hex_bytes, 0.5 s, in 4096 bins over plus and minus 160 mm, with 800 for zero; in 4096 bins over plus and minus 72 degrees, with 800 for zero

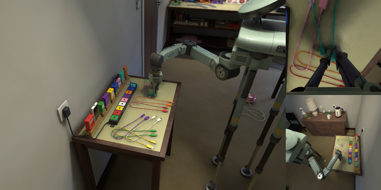R 78 839 1205, -3 100 -2, 99 3 10, 12. Base. Camera 872, 0 58 81, 100 0 0

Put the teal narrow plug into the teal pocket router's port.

9396EF5279049866DCFF9800800800
